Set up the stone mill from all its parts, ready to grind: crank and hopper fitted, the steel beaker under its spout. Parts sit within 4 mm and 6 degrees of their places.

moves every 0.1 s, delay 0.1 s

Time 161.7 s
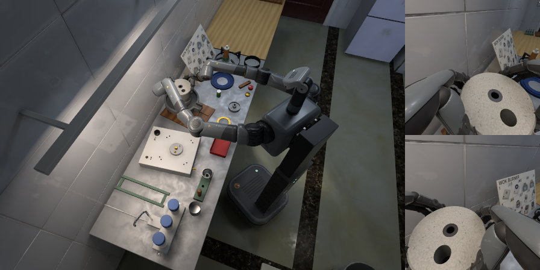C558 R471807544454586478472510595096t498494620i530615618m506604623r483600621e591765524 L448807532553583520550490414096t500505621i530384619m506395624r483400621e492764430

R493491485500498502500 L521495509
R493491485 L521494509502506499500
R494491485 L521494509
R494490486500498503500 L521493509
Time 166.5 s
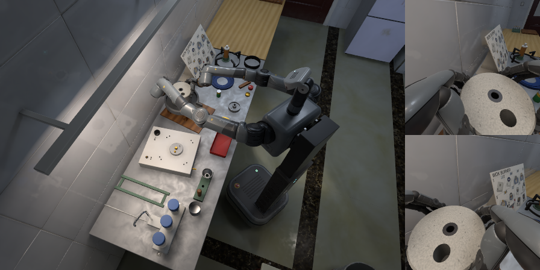C558 R472814542451586484484509598096t499493620i530618617m506606623r483601621e589765521 L448814533555582514539490409096t498507620i531380617m506393624r483399621e497765446

R502500500500500500500t500498500i500501499m500501501r500503500 L500501498500501500500i500498498m500498500r500497500
R503500501t503494499i501504496m500506498r499507499 L499500497t504505499i500498497m500495498r499493499
R504499501t510485496i501509492m500512494r499513495 L499500497t511516496i501495495m500491496r499487495
R504498501t513480494i501511490m500515491r499512494 L499499499t513520494i501490488m500489493r499487493
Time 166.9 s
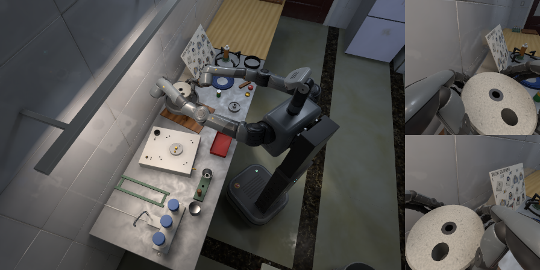C558 R473814542451586484484509598096t502487619i531622613m506612622r482609620e590766523 L447814532555582514539490408096t503513619i531379615m506388622r482391620e499764449

Rt512483494r499514491 L499499499t512517494i501491491m500489493r498485491e506493513
Rt508491496m500506495r499508494 Li500496496m500492494r499491494e504495509
R501500501t505494496i500501499r499506496 Lt504504498i500502502r499494496
Rt503497498i500498502m500501499 Lt502501499i499505504
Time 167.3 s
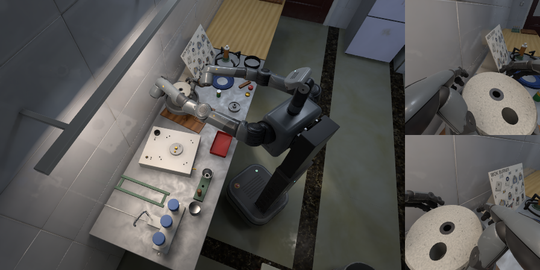C558 R474814542451586484483509598096t515470613i532630606m506623614r480622611e590766523 L447814532555582514538490408096t515530613i532372608m506377614r480378611e500763452

Ri500497503 Li499505504
Ri499496504 Lt501500500i499504504
Ri499496504
R500499500500499500500i499495504 L498498501500499501500e496502491
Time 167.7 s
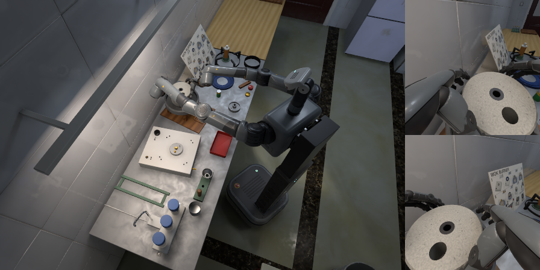C558 R474814542451586484484509598096t516470613i531626610m506624614r480623611e591766524 L447814532555582514538490408096t516530613i531377612m506377614r480377610e500763452

R500499501501497501500 L498498500501498502500e486506474
R499500502501495502500 L500501497501496502500
R499500503502492502500 L502502496501494503500
R498501504502489503500 L504501496501492505500
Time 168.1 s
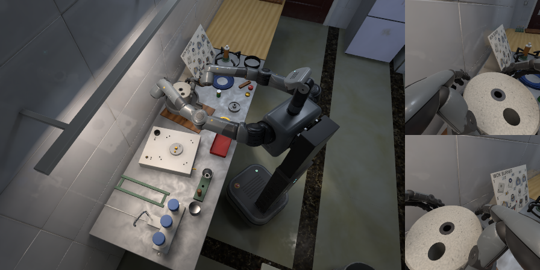C558 R473814543451585482476507597096t516469613i531622613m506624614r480623611e592767526 L446814531551584517544492411096t517531613i531377613m506377614r480377610e494765438

R498501507502486505500 L505500496501490507500
R498501508502484506500 L506501495501490508500
R497501507502484506500 L506501496501490508500
R496501506501485506500 L506501497501490507500
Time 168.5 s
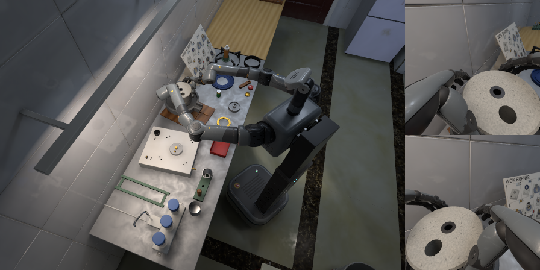C558 R472815545450582473454501589096t516469613i531622613m506624614r480623611e596771529 L448815530538589525558498418096t517531613i531377613m506377614r480377610e490764421

R495501506501486505500 L506501497501490506500
R495501505501488505500 L505501498501492505500
R496501503500491504500 L504500499500494504500
R498501502500494502500 L503500500500496503500
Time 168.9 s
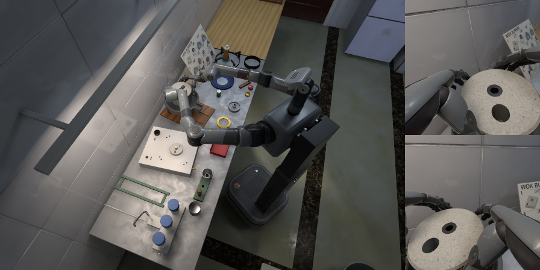C558 R470815547451580465439497579096t516469613i531622613m506624614r480623611e596775527 L450815529527592529567504426096t516531613i531377613m506377614r480377610e490761415

hold
R500500500500500501500 Lt501499500
hold
R501500501
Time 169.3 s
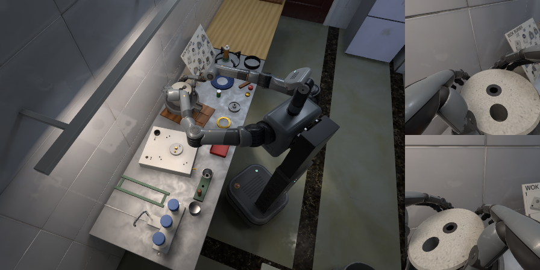C558 R470815547450579464437496578096t516469613i531622613m506624614r480623611e595776527 L450815529525592530568505427096t516531612i531377613m506377614r480377610e490761414

hold
Rt501507503i499495504m500495504r501494504 Lt501499501i499507505m500505504r501505504
Rt501512506i499489508m500489508r501489508 Li499513509m500511508r501511508
Rt500512506i499488508m500488508r501488508 Li498514509m500512508r501512508
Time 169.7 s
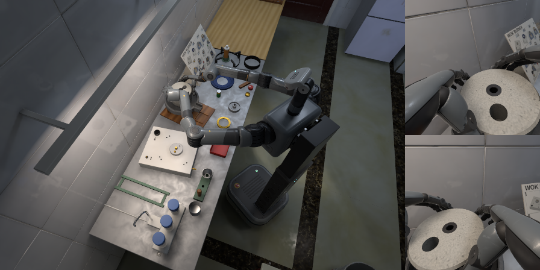C558 R470815547450579464437496578096t517474615i530618616m506619617r481618614e596776527 L450815529525592530568505427096t516532612i531381616m506381618r481381614e490761414

Rt500503502i499489506m500488507r501488507 Li500502501m500513507r501512507
Rt500493496i500500499m500488504r501487503 Li500501499m500513504r501512504
Rm500488502r501488502 Li500501499m500512502r501512502
Rm500489501r501494500 Li500504501m500504501r501507501
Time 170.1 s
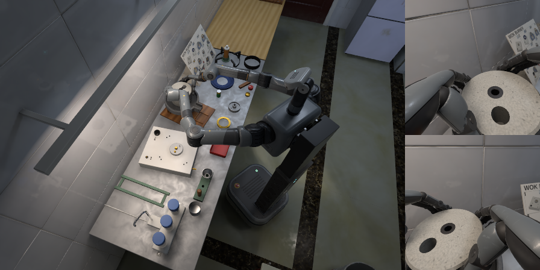C558 R470815548450579464437496578096t516472614i530616618m506604624r482602621e596776527 L450815529525592531568506427096t516532612i531380617m506397624r482397621e490761414

Rt500503502i499494503m500503500r500503500 Lt501493504i498516508m500496500r500501500
Rt500510506i499490505m500502500
Rt500514507i499488505m500500501
Rt500511505
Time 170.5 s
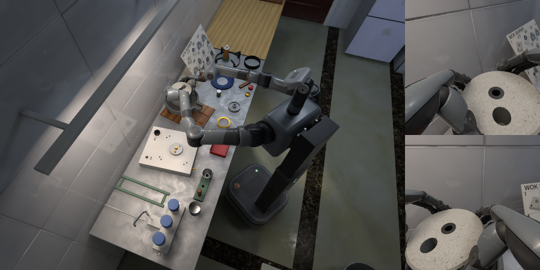C558 R470815548450579464437496578096t516479618i530613619m506605624r482604621e596775527 L449814529525592531569506428096t516526616i530386620m506394625r482398621e490761414

Rt500510504i499489505m500497501r500499500 Lt500499500
Rt501516504i499483507m500492500r501494500
Rt502516504m500492500r501493500
Rt503515504i498482507m500493500r501493500
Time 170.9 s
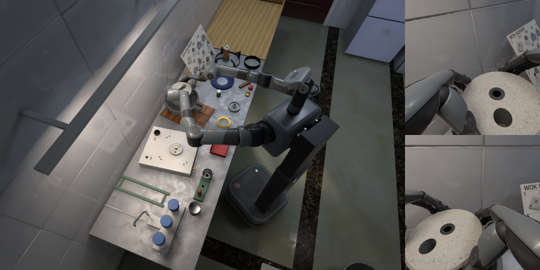C558 R470815549450579464438496578096t514484620i530611621m506599625r483600621e596776527 L449814529524592531569506428096t516524616i530387620m506393625r482398621e490761414

hold
R497500495 L507505500
R495500491501499500500i499487504 L508505500
R495501490 L509505501
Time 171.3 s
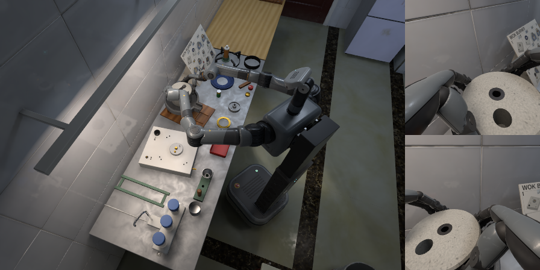C558 R471815549450579464438496578096t514484620i529608623m506595625r483596621e596775527 L449814529524592531569506428096t515524616i530386620m506393625r482398621e490761414

R494501489 L510505502
R494501489501500500500t505513503 L510505502498503499500
Rt503513503i499487504 L510505502499505499500t502500500i499511504
R495501488501502501500 L509506503499507499500
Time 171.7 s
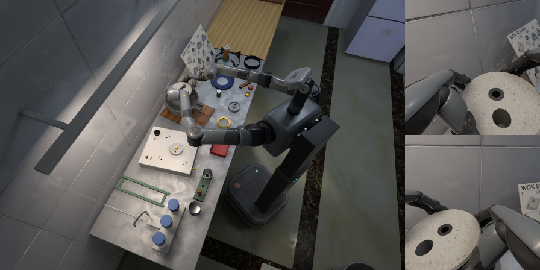C558 R471815549450579465439496579096t513485620i529607623m506595625r483596621e596775527 L449814529525592531569506428096t515524616i530386620m506393625r482398621e490761414

R495501487501505501500 L508506504498509499500
R496501486501507501500 L508506505498511500500
R496501486501509501500 L507506506499513500500
R496502486502510500500 L507506507499515499500
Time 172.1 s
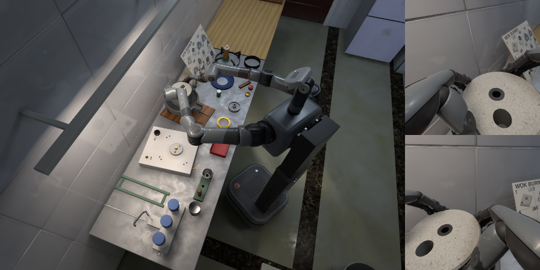C558 R472815548446579471449497586096t511485620i529607623m506595625r483596621e598774530 L448814531528592529561506421096t515524616i530386620m506393624r482398621e490762417

R495502485502511500500 L507506507498517499500
R494502485502512501500 L506506507498517500500
R494502485502512501500 L507506507498517500500
R493502485502512501500e487490490 L507506506499517500500
